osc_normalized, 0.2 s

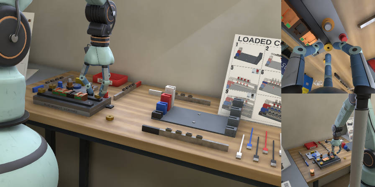R 381 -24 65, 0 0 -100, 44 -90 0, 30, tips 0 -23 147, 20 12 147, -20 12 147. Base. Camera -483 -500 381, 89 34 -31, 37 -92 7

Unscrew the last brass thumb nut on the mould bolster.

[0.000, 0.000, 0.000, 0.000, 0.001, -0.711, 0.58, 0.000, 0.000, 0.000, 0.000, 0.000, 0.000, 0.000, 0.000, 0.000, 0.000, 0.000, 0.000]
